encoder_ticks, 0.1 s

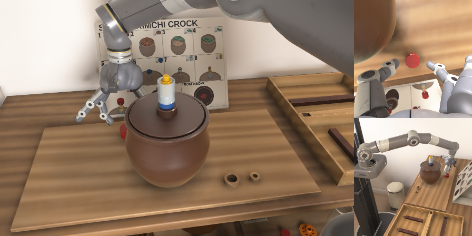R joints -20 73 16 45 -34 82 -64, 694 342 933, -14 4 -99, 34 94 -1, 70, tips 0 -47 176, 30 125 157, 0 46 178, -30 124 157. Torso joints 886. Base. Camera 19 356 1444, 77 -19 -61, -24 -97 0
1821,2882,2235,2557,1657,2981,1324,70,0,-47,176,30,125,157,0,46,178,-30,124,157,886,0,0,2048

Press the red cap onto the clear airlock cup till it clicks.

1823,2879,2236,2562,1659,2974,1328,70,0,-48,176,30,125,157,0,46,178,-30,124,157,886,0,0,2048
